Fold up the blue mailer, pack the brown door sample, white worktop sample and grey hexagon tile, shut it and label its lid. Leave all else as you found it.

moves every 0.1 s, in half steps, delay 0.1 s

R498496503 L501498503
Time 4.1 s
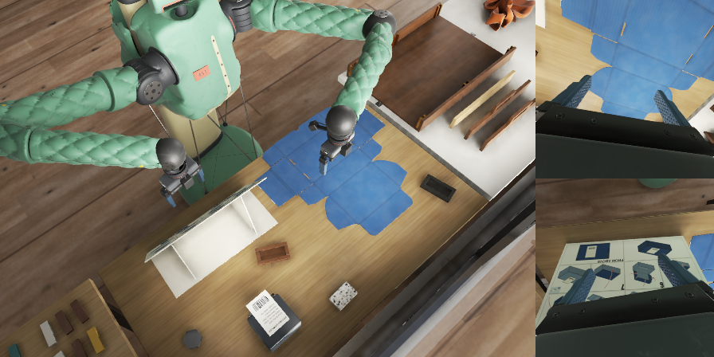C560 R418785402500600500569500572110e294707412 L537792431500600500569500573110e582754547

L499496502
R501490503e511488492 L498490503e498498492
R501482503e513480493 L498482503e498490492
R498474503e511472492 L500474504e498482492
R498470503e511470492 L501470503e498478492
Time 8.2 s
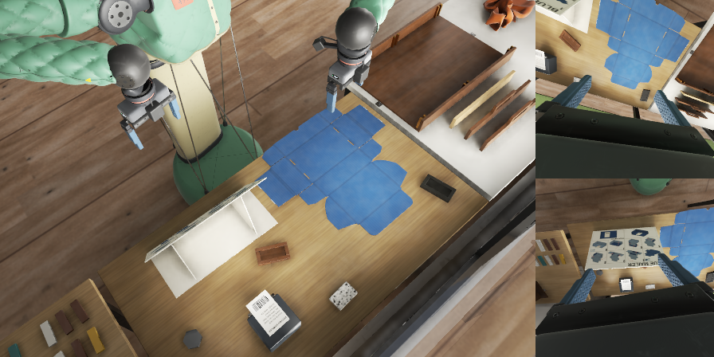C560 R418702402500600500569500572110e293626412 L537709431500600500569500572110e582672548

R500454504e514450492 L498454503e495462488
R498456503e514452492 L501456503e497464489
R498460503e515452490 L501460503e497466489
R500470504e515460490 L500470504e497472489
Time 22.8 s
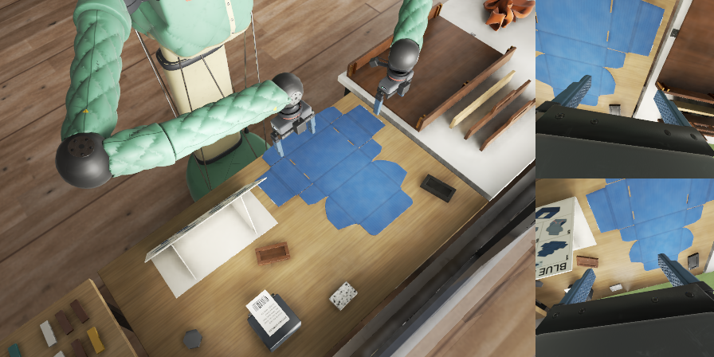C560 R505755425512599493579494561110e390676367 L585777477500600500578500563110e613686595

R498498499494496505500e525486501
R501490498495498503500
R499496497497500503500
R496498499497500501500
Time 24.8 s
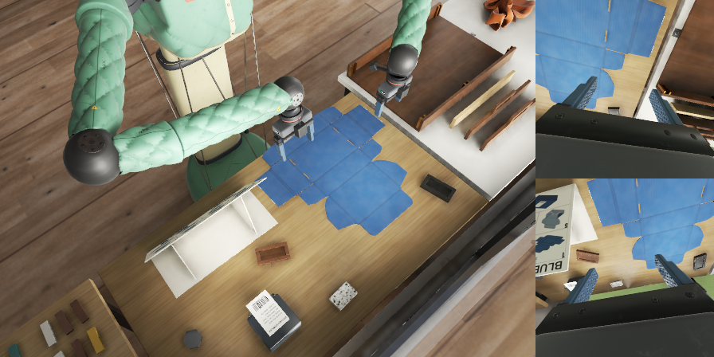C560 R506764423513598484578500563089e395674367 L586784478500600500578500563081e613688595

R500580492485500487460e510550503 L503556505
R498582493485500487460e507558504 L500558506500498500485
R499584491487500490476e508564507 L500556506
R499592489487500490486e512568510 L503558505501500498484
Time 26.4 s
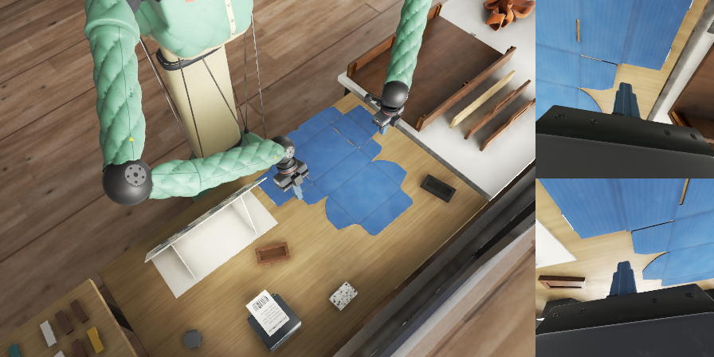C560 R508822413527591467578500563000e400710373 L589823480500600500578500563000e612703587

L496494499
R501498498 L494494498
hold
hold
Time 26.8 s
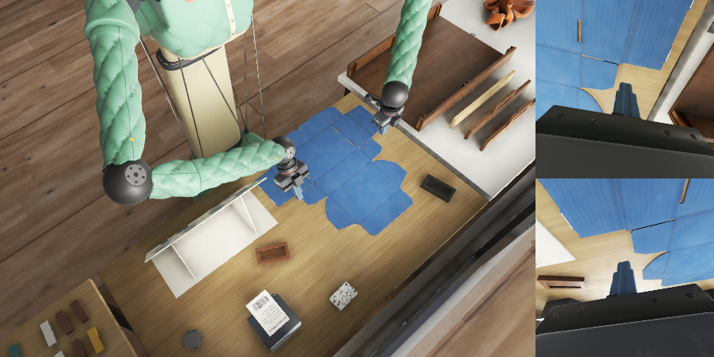C560 R508822413526591467578500563000e400710373 L589823480500600500578500563000e612703587

hold
R499530504497500503500 L498530499504500495500
R503560505494502506500e544538520 L499560496507500490500e496534444
R505558506496502507500 L498560493e496532446
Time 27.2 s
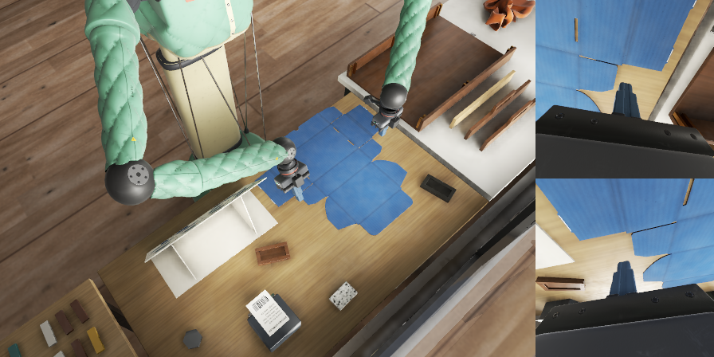C560 R508829413524591465578503562000e403714375 L588829480503600503578496563000e612706582

R505530504 L497532495
R502516507 L492516498
R504508508 L488506498
R506504508 L487502496
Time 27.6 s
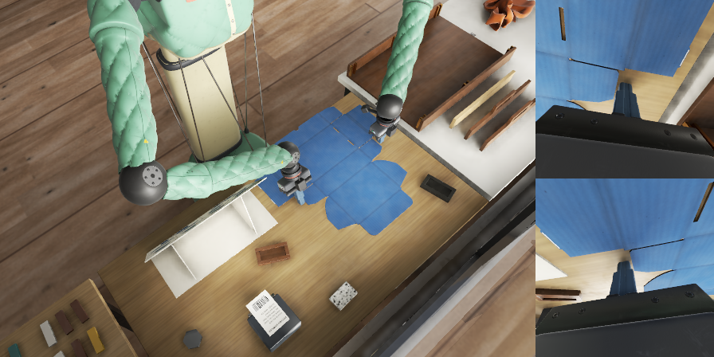C560 R510833414522591464578505562000e406717377 L588834479504600503577495563000e611708579

R508502509 L487502494
R506498508500500500500 L492496493501502498500
R505488506497500501500 L495488496503500497500
R506470506494502506500 L492468493507500492500
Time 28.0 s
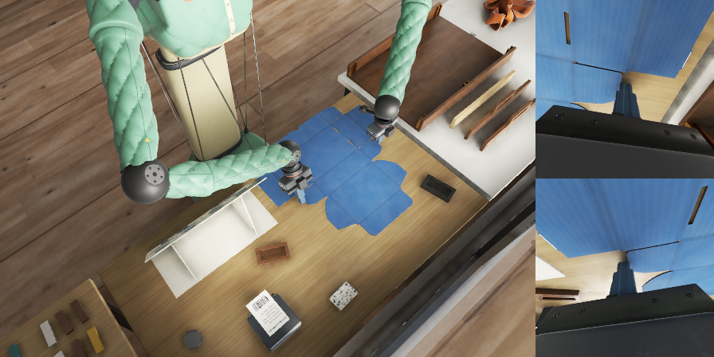C560 R511833415521590463578507562000e408717377 L587834478506600505578492563000e611709578

R510452509491502510500e544474501 L486450491508500488500
R517444518493502508500e551472503 L475442486507500490500
R519450521496502505500e541480504 L474450483504500495500
R501486504506498494500e490498497 L492486498494500506500
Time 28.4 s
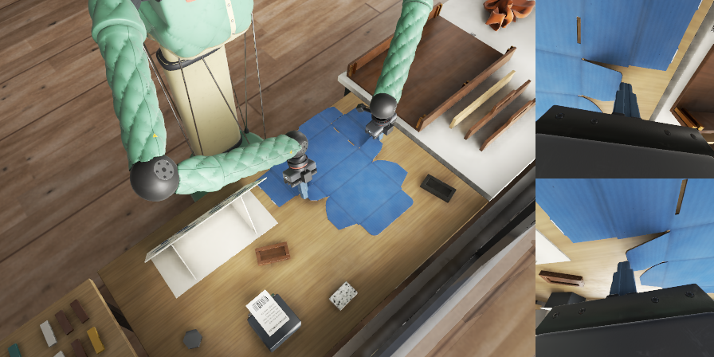C560 R513824416514589457579516559000e414713377 L585825476514599511576483562000e612707575

R477530487514494483500e442520492 L514530515486500517500
R476554484517494480500e434534496 L516552517483500520500
R490548493514496483500e461532503 L506546506486500517500
R501520503 L497520497
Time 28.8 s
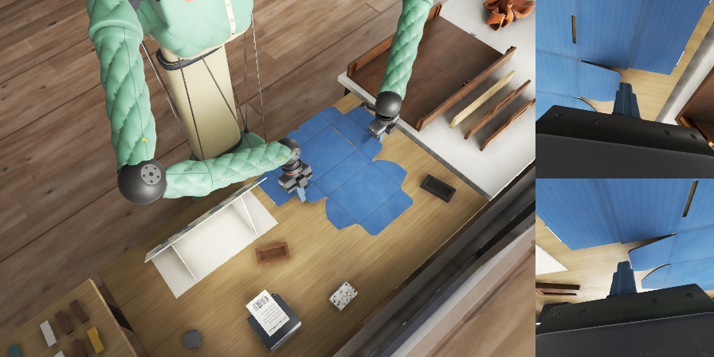C560 R510831414524591465578503562000e406715376 L587832478503600502578496563000e611707580

R506488508 L492490493497500503500
R513462512501500498500 L483462488
R517452518 L475450486
R528450525e535482501 L465448477e504490474
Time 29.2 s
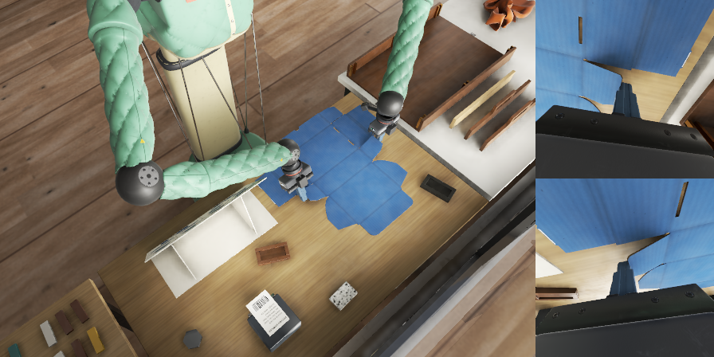C560 R512828416527591467578500563000e405716376 L586829476500600500578500563000e611708581

R536458532e546486506 L459458470e503496463
R550470543503498497500e553498512 L446470458497500503500e501506456
R558484550506498494500e553512517 L437484453494500506500e496518453
R558500550507496490500e544526520 L438500451491500510500e493526454
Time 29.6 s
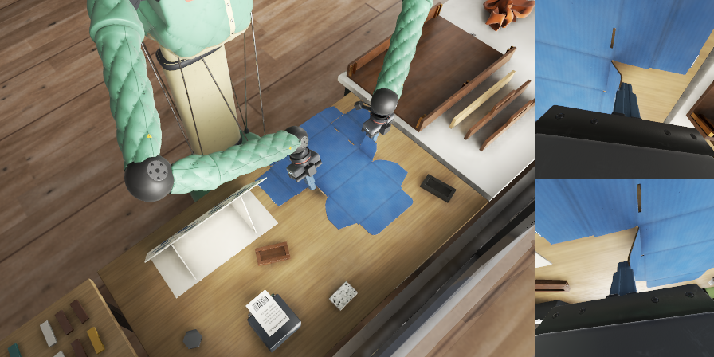C560 R523821425529591469578497563000e414714377 L575821468498600498578503563000e612707575

R551516543509496486500e531536522 L444518457490500512500e493530462
R541536538511496485500e518546522 L450534466490500513500
R532546531510496487500 L460544473490500513500
R519540521507496492500 L472538483493500510500
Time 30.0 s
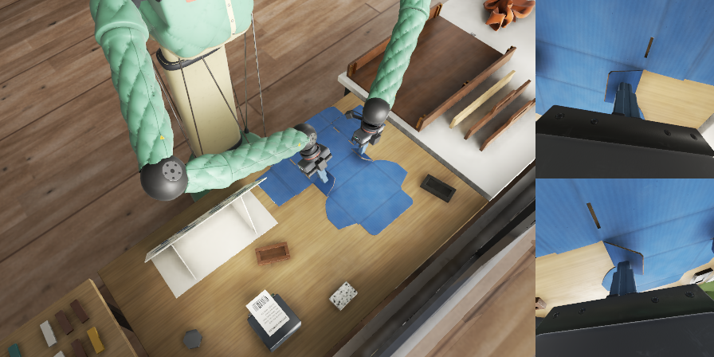C560 R532826432537590476575486564000e418720381 L566827461490599492577513562000e611711570

R509524511 L486524491
R503512505501500498500 L492512498498500499500
R499506502 L496508499
R498502499
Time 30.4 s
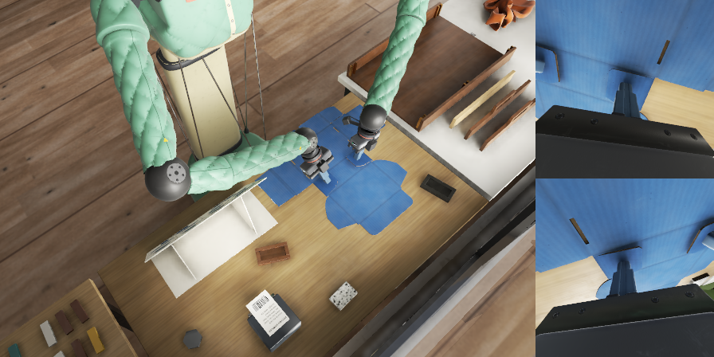C560 R534831434540589478574483565000e418726383 L563832459487599489577517562000e609716568

R496498499 L499496502
R490474493496502505500e511478493 L506472508504500495500
R478448483493502508500e509456484 L518446516507500490500
R461436471490502512500e496446478 L535438530510500488500
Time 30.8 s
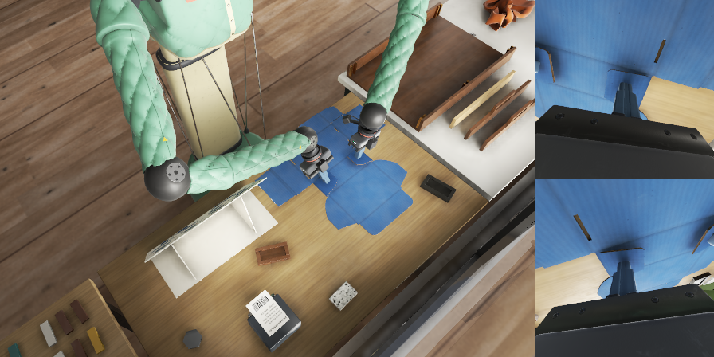C560 R533828433538589476575486565000e419724383 L565829460489599491577514562000e609715569

R443448461490504513500e484450476 L547448544512500487500
R437468455490504513500e477462480 L555466551510500487500
R437488459492504512500e473478485 L550488553510500488500
R427500498502502513500e472488489 L516500568507500492500
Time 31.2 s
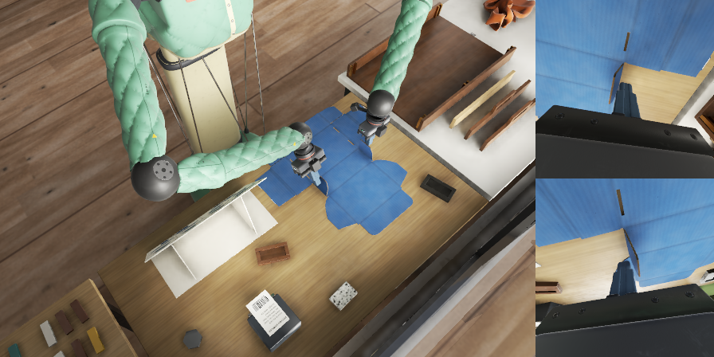C560 R522820424529590469577497564000e415714377 L575820469498600498578503563000e612707575

R419506539512500514500e469500492 L476504583
R414506559518500516500e470504495 L458502594
R411506564518500516500e470508497 L455502597
R413504565519500514500e470508497 L455502597
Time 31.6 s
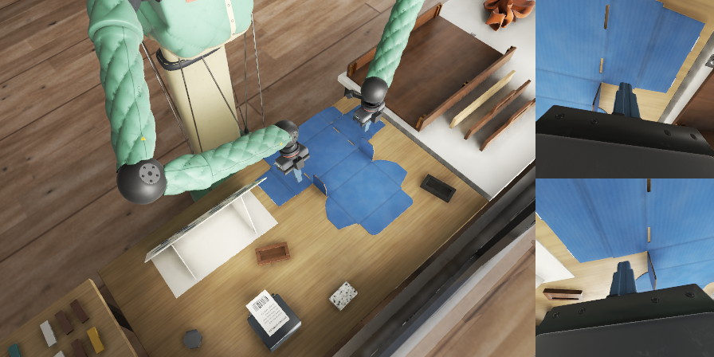C560 R506821432519595477578500563000e407713375 L572821486501600500578499563000e611704587

R413506563519500514500e470508497 L456504593
R414506561519500514500e471508499 L458504594
R414508561520500517500e470512501 L458504594
R411506564520500517500e468512501 L455502597
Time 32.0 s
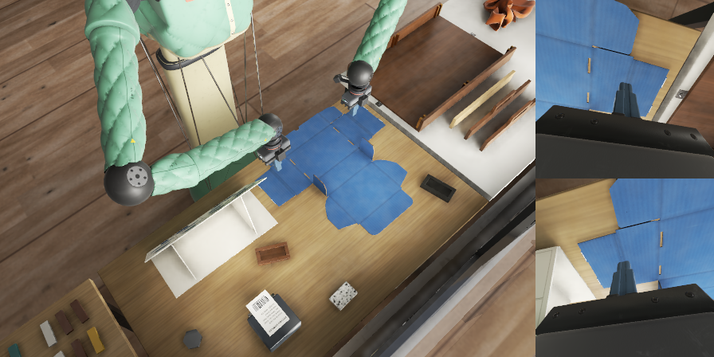C560 R487822445509599490578500563000e399714374 L563822507501600500578499563000e609702602

R419504558517500514500e473510500 L458502587
R446502538512500508500 L472500556
R479500514505500504500
R498500499 L497498501
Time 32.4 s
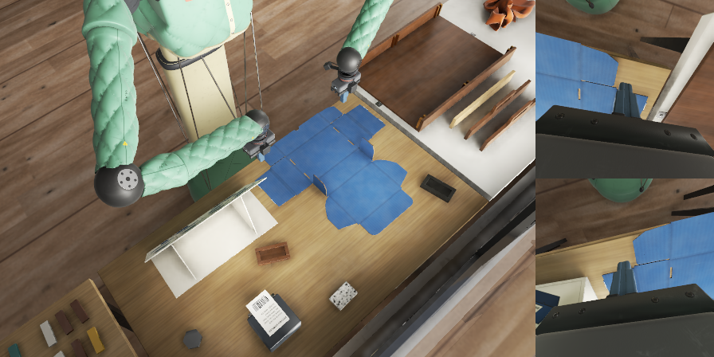C560 R474823455501600500578499563000e392716374 L556823521501600500578500563000e607699613

hold
hold
hold
R495496503
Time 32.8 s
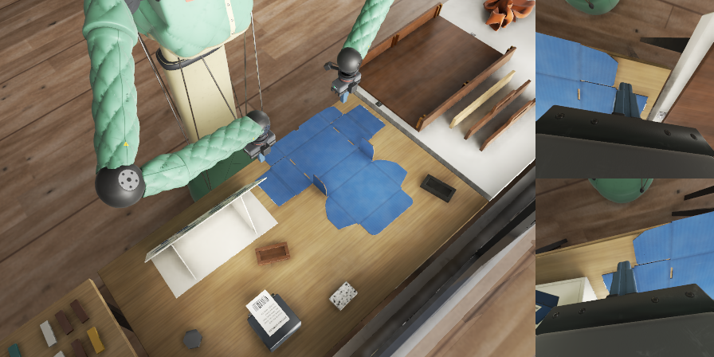C560 R474824455500600500578500563000e392716375 L556823521501600500578500563000e607699613

R495496503
hold
R497498501 L497498501
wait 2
R503530503496502505500 L496530499503500497500
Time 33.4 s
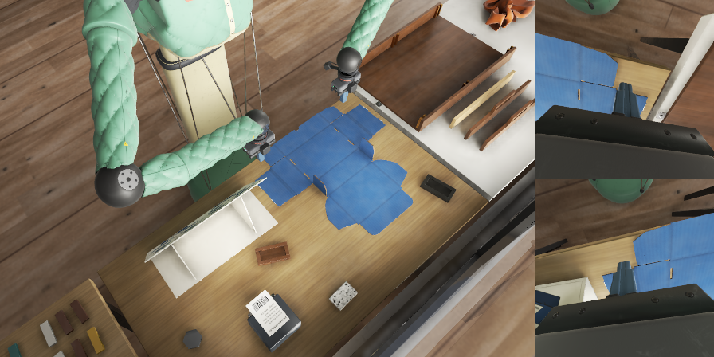C560 R474823455500600500578500563000e392717375 L556823522501600500578500563000e607699614

R506558506493502508500 L494558498506500494500
R506556506496500507500e543532518 L493556496
R505532504 L495532494
R505516506 L490516497501500498500
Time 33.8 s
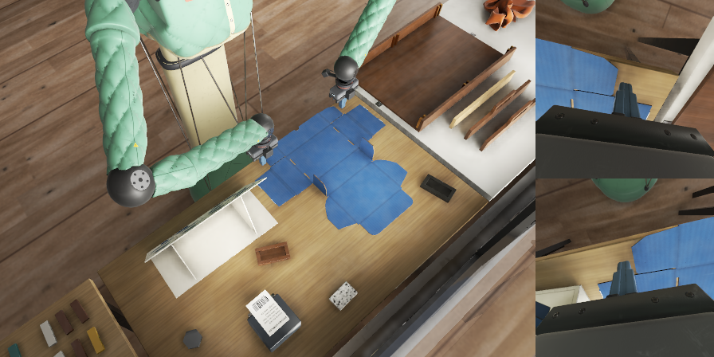C560 R475832456496600497578505562000e398722377 L556832521503600503578496563000e607705608

R502508507498500499500 L489506496
R504506508 L487504494
R506504508 L487504494
R508500509 L489498495500500500500e504504480
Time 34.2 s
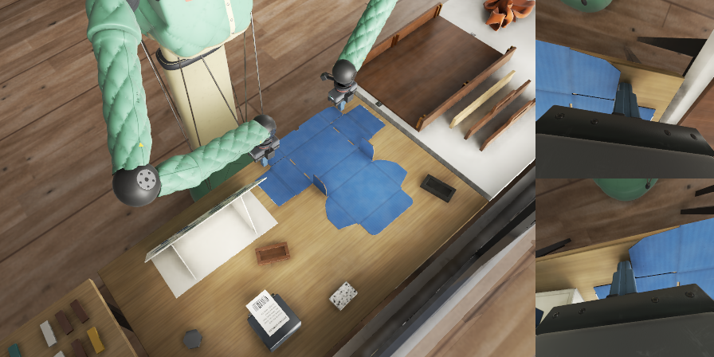C560 R476834457495600496578506562000e400723378 L555834520505600504578494563000e607707605

R506490508499500502500 L491490495503500499500
R506472506494500506500 L492472493506500494500
R510454509491500510500 L484452491508500488500
R517446518493500508500e556474503 L476444484507500490500
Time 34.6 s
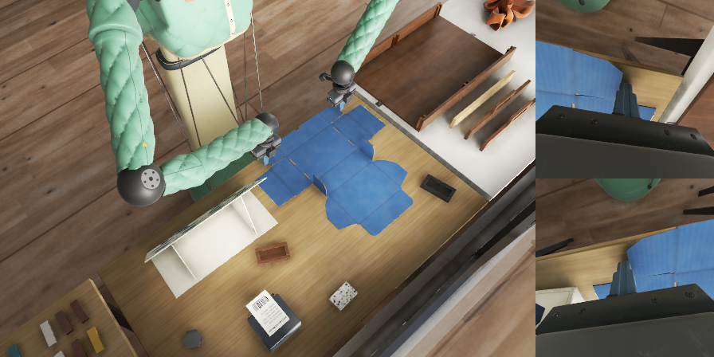C560 R477832457492599494578510562000e404723378 L554832520507599507577490563000e608707603

R519452521496500505500 L472450483504500495500
R501488504504500493500 L492488498493500508500
R481528488514500481500 L515530513486500519500
R477552487517500478500 L516552516483500520500
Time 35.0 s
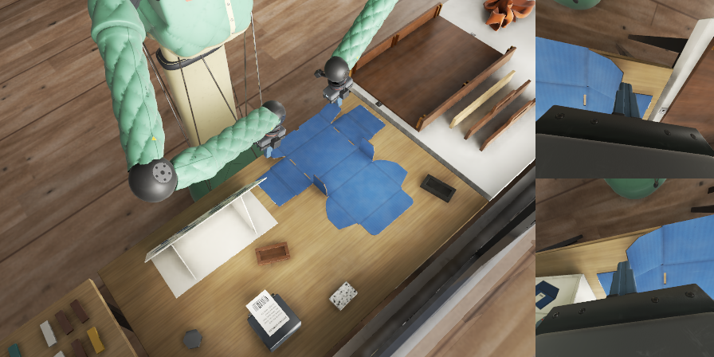C560 R479825459488599490577516562000e410719378 L552825518512599509577485562000e608706601

R487550494514500481500 L504548508486500517500
R499524502e482512503 L494522498491500510500
R508490507e509494499 L492492493
R517464514e522486496 L485464489
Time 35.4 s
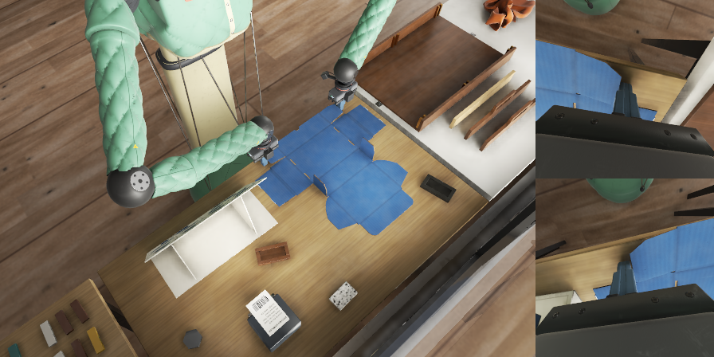C560 R476834457500600500578501562000e397724378 L554834520500600500578500563000e607706607

R519452519e525482495 L478450485
R528448525e536484499 L465448477
R536458532501500498500e545492504 L456456467
R548472542504500495500e553506512 L446470458497500503500e509516450
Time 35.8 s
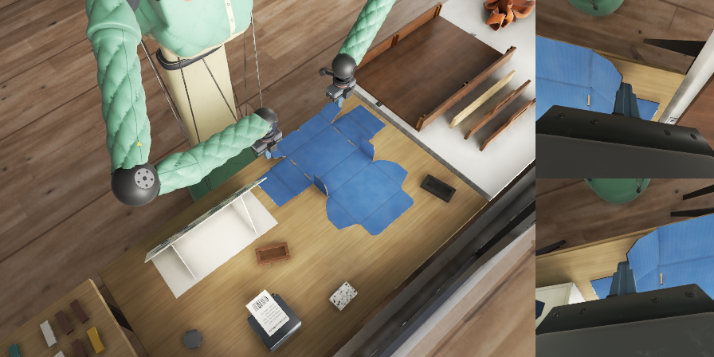C560 R481825460499600499578501562000e401720377 L550825517500600500578500563000e607704607

R558484550506500494500e553518517 L438486451496500507500
R560500550509500490500e542530521 L437500453493500510500
R551518545510500487500e524536522 L444516457490500513500
R542536538512500483500e510542522 L451534464487500515500
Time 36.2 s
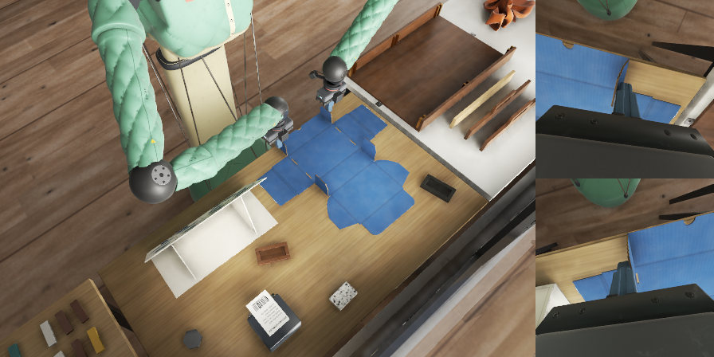C560 R494823471505600505578493562000e412726382 L537823506494600496578507563000e609710595

R532546531511500485500e502544521 L458546472488500513500
R519542521507500490500e503536518 L472540483491500508500
R510524509 L486524491497500503500
R503514505 L493514496
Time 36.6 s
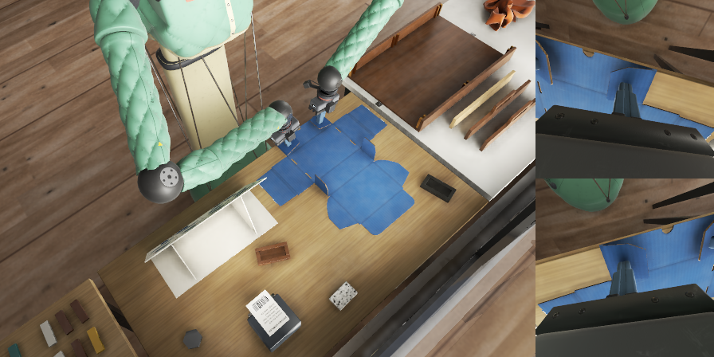C560 R500831476513599511577483562000e412732385 L531831501487599489577517562000e607716592

R499508502 L496506499
L497504501
R496498499 L499500502
R487474494496500505500 L506476508504500495500
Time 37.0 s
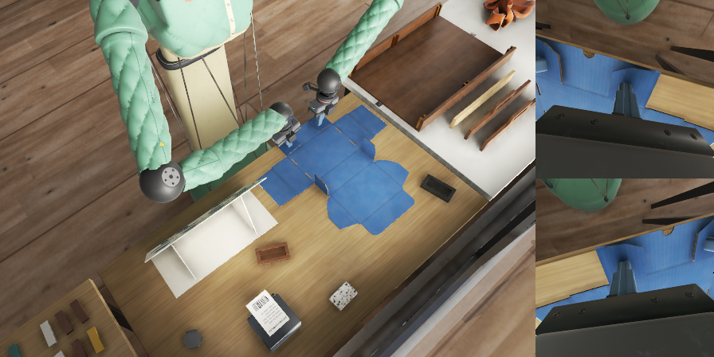C560 R501832477514598511577483562000e413733385 L530832501486598489577517562000e607717591

R478448485493500510500 L518450516507500490500
R461438471490500512500e501446475 L534438532510500487500
R445450460490500513500e487444473 L547450544510500487500
R437468453490500513500e476454476 L555468551510500487500
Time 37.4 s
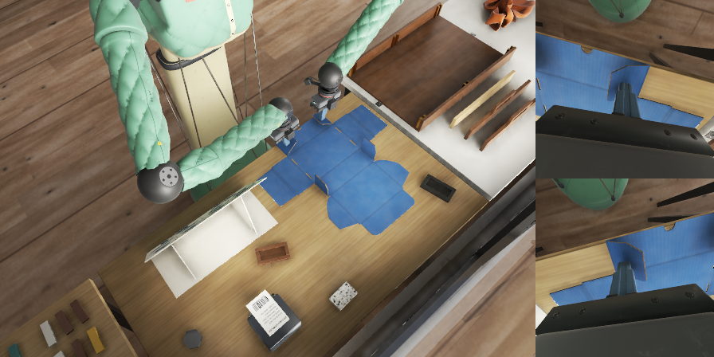C560 R497825473508599507578490562000e412727382 L534824504492599493577510562000e608712595

R438488451488500511500e467468479 L560488548508500488500
R437504434483500501500e450476480 L574504544497500484500
R434510415476500490500e429474478 L594510542486500479500
R436510411473500485500e418478481 L598510541481500475500
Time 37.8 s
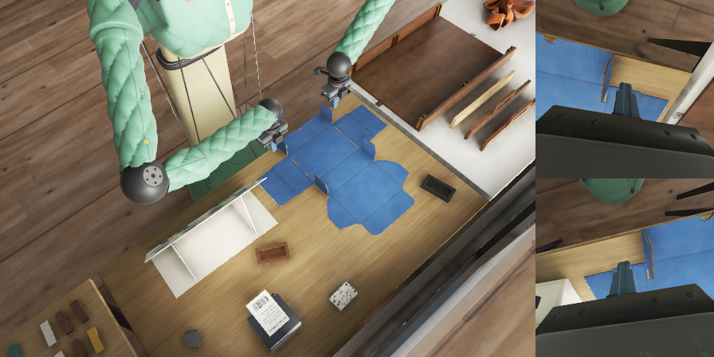C560 R484821461502600497578500563000e404719377 L549821514502600497578500563000e608703606

R436510411474500483500e414482486 L600508542479500474500
R432512408472500483500e409482488 L603510545478500476500
R439510414473500485500e418486493 L592510539479500479500
R461504444482500490500e449490497 L561504525486500485500
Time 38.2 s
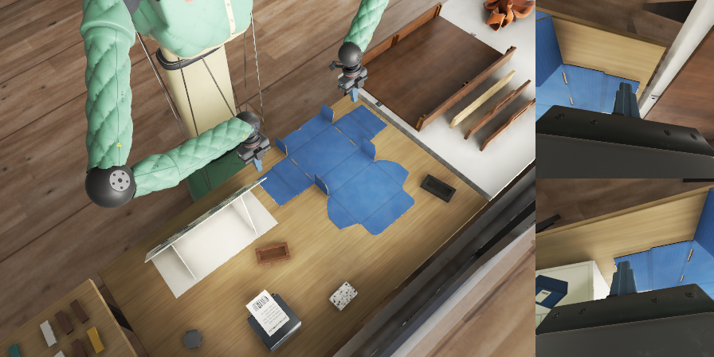C560 R470824442514597478578503562000e385715374 L570824522519597482578496563000e604695623

R485500481 L520500508
hold
hold
hold
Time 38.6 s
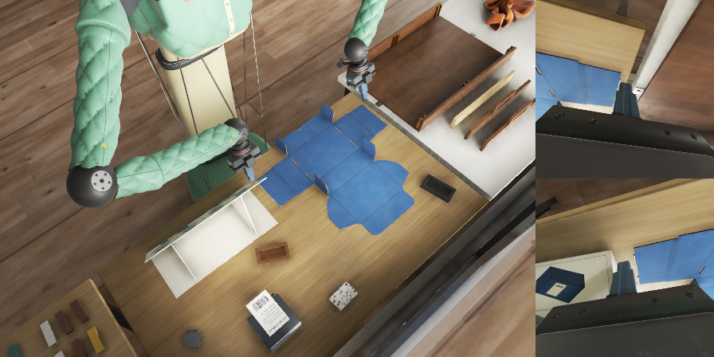C560 R466825435518594470578505562000e377714373 L578825526525594476577495563000e602692628

R497498503
hold
R497500503 L494496500
hold
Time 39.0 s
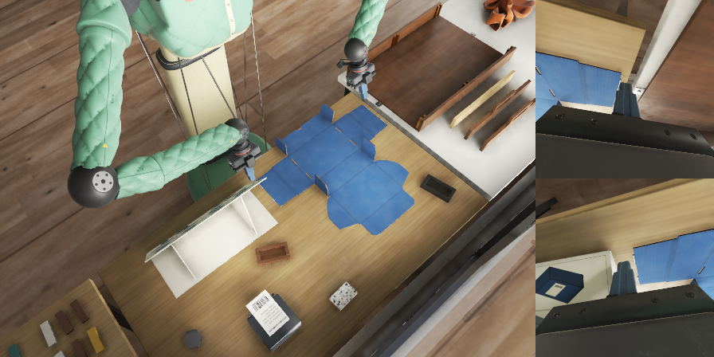C560 R466825435518594470578505562000e377714373 L578825526525594476577495563000e602692628

hold
hold
R506520494 L514520496501500498500
R514540488 L528542492
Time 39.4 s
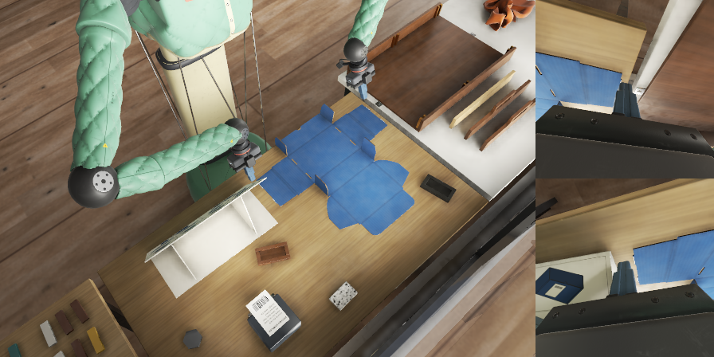C560 R466825435518594470578505562000e377714373 L578825526525594476577495563000e602692628

R511540491e521518507 L519542491
R505526497 L504526495
R501516503 L493514496
R502510507 L490508497
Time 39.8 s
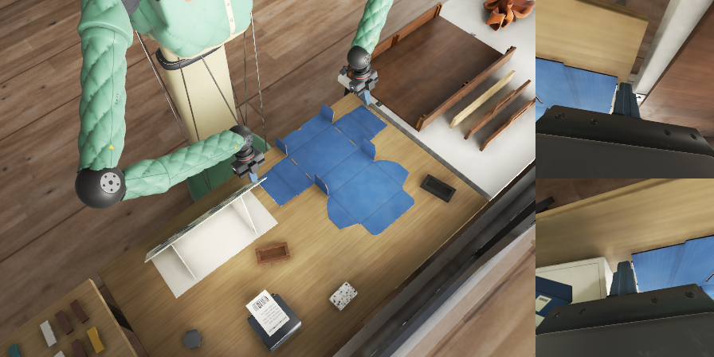C560 R468833433517594470578505562000e380718375 L582833524525594477577495563000e603697623

R504504508 L489504495
R506504508500500500500 L489504495
R506498508499500502500 L489498495500500500500
R505488506497502503500 L491488495503500497500
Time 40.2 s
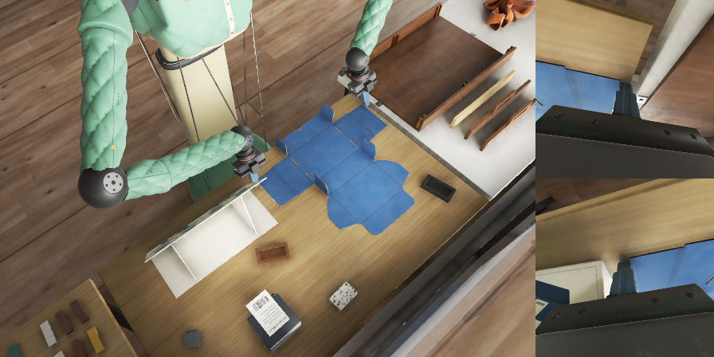C560 R469834434517594470578506562000e382719375 L581834523526594477577494563000e604698622

R506470506494502506500e533488496 L492468493507498492500
R510450509493502510500e546478493 L485450489507498490500
R517442518493502508500e552480495 L474442483507498492500
R521448521494502505500 L470448482504500495500
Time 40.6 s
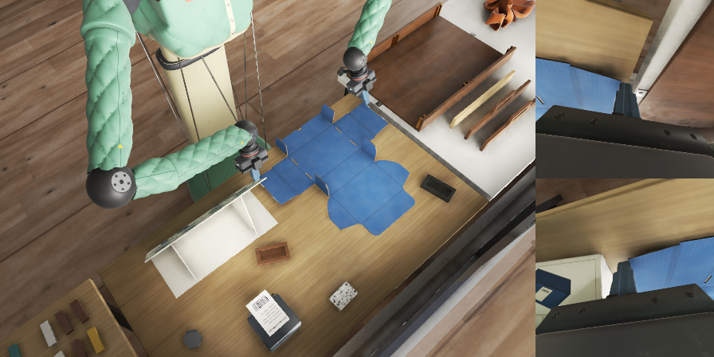C560 R470829435511593465579513560000e387717374 L580829523532593482576487564000e604698621

R501490504504498493500 L492488498494502506500
R478532485514496483500 L516532516486504517500
R474556482517496480500e422512503 L518554516485504521500e496492511
R487550494514496481500e452514506 L505548506486504517500
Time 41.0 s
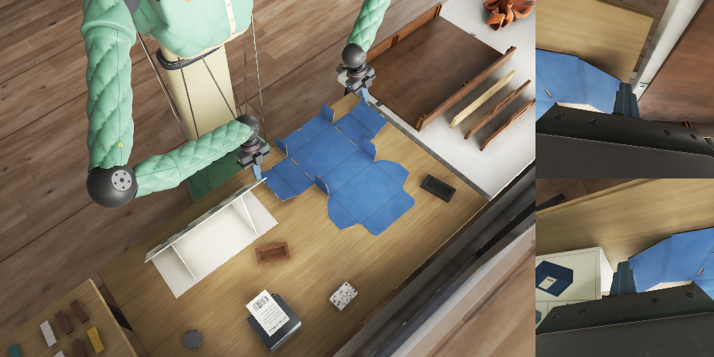C560 R469828435515594468579508561000e381717374 L580828523528594478577492563000e603696624

R502522501 L497520497
R508492509 L489492495
R517462514 L485462489
R523446522 L472446481
